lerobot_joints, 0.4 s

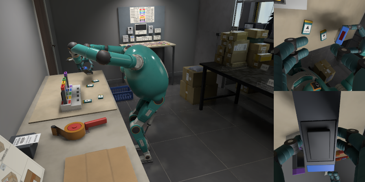R joints 94 66 -50 106 -70 70 73, 495 -61 137, 0 62 -79, -98 17 13, 51, tips 0 -35 145, 12 34 146, -12 34 147. L joints 122 81 -79 98 -45 70 -32, 506 134 221, -1 -61 -79, 26 -76 59, 38, tips 0 28 145, 12 -27 146, -12 -27 147. Torso joints 397. Base. Camera 160 1725 637, -6 -92 -38, -100 8 -3
{"right_j1.pos": 93.9, "right_j2.pos": 66.1, "right_j3.pos": -49.7, "right_j4.pos": 106.3, "right_j5.pos": -69.9, "right_j6.pos": 70.1, "right_j7.pos": 72.5, "right_grip.pos": 41, "right_thumb_x.pos": 0.0, "right_thumb_y.pos": -34.8, "right_thumb_z.pos": 145.0, "right_index_x.pos": 11.5, "right_index_y.pos": 33.8, "right_index_z.pos": 146.5, "right_middle_x.pos": -11.5, "right_middle_y.pos": 33.6, "right_middle_z.pos": 146.5, "left_j1.pos": 122.5, "left_j2.pos": 80.8, "left_j3.pos": -79.1, "left_j4.pos": 98.3, "left_j5.pos": -44.5, "left_j6.pos": 70.3, "left_j7.pos": -32.3, "left_grip.pos": 30, "left_thumb_x.pos": 0.0, "left_thumb_y.pos": 27.9, "left_thumb_z.pos": 145.4, "left_index_x.pos": 11.5, "left_index_y.pos": -27.2, "left_index_z.pos": 146.5, "left_middle_x.pos": -11.5, "left_middle_y.pos": -26.8, "left_middle_z.pos": 146.7, "t1.pos": 397.2, "forward.pos": 0.0, "left.pos": 0.0, "turn_left.pos": 0.0}

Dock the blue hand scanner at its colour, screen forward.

{"right_j1.pos": 91.1, "right_j2.pos": 58.9, "right_j3.pos": -49.1, "right_j4.pos": 105.5, "right_j5.pos": -73.8, "right_j6.pos": 62.9, "right_j7.pos": 61.8, "right_grip.pos": 29, "right_thumb_x.pos": 0.0, "right_thumb_y.pos": -2.8, "right_thumb_z.pos": 134.1, "right_index_x.pos": 11.5, "right_index_y.pos": 7.1, "right_index_z.pos": 139.5, "right_middle_x.pos": -11.5, "right_middle_y.pos": 6.9, "right_middle_z.pos": 139.5, "left_j1.pos": 115.5, "left_j2.pos": 78.8, "left_j3.pos": -75.2, "left_j4.pos": 104.9, "left_j5.pos": -44.9, "left_j6.pos": 58.2, "left_j7.pos": -44.8, "left_grip.pos": 30, "left_thumb_x.pos": 0.0, "left_thumb_y.pos": 27.5, "left_thumb_z.pos": 145.3, "left_index_x.pos": 11.5, "left_index_y.pos": -27.3, "left_index_z.pos": 146.2, "left_middle_x.pos": -11.5, "left_middle_y.pos": -26.9, "left_middle_z.pos": 146.7, "t1.pos": 397.3, "forward.pos": 0.0, "left.pos": -0.1, "turn_left.pos": 0.0}
